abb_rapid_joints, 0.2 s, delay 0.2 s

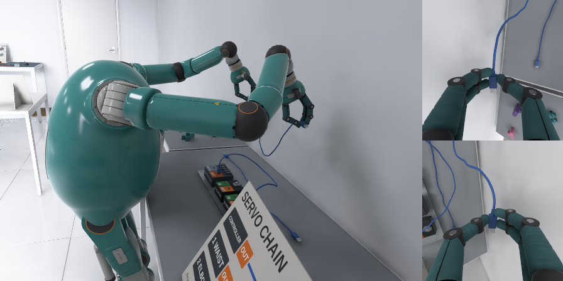R joints 80 55 -40 96 65 -97 49, 582 -212 321, 50 1 -86, 86 1 50, 7, tips 0 -13 145, 12 10 146, -12 12 147. L joints 80 55 -41 97 65 -97 49, 581 214 313, 50 1 -86, -86 1 -50, 7, tips 0 14 145, 12 -8 146, -12 -11 147. Torso joints 486. Base. Camera 6 -1033 582, 29 89 -34, 96 -29 5
T_ROB_R: MoveAbsJ [79.7,55.1,-39.6,96.1,65.2,-97.1,48.5], vmax, fine, tool0;
T_ROB_R: g_MoveTo 7.1;
T_ROB_R: Set_thumb [0.0,-13.1,145.0];
T_ROB_R: Set_index [11.5,10.4,146.0];
T_ROB_R: Set_middle [-11.5,11.9,146.5];
T_ROB_L: MoveAbsJ [79.7,55.4,-41.2,96.6,64.6,-96.9,49.3], vmax, fine, tool0;
T_ROB_L: g_MoveTo 6.8;
T_ROB_L: Set_thumb [0.0,14.2,145.4];
T_ROB_L: Set_index [11.5,-8.3,146.1];
T_ROB_L: Set_middle [-11.5,-11.3,146.5];
Set_torso [486.1];
Set_base [0.0,0.0,0.0];

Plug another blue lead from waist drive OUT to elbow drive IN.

T_ROB_R: MoveAbsJ [79.4,55.3,-39.5,96.6,64.9,-96.8,48.7], vmax, fine, tool0;
T_ROB_R: g_MoveTo 0.0;
T_ROB_R: Set_thumb [0.0,6.1,135.7];
T_ROB_R: Set_index [11.5,-2.1,140.6];
T_ROB_R: Set_middle [-11.5,-3.4,139.8];
T_ROB_L: MoveAbsJ [79.5,55.4,-41.2,96.7,64.5,-96.8,49.4], vmax, fine, tool0;
T_ROB_L: g_MoveTo 0.0;
T_ROB_L: Set_thumb [0.0,-5.7,136.0];
T_ROB_L: Set_index [11.5,5.5,139.8];
T_ROB_L: Set_middle [-11.5,3.9,139.7];
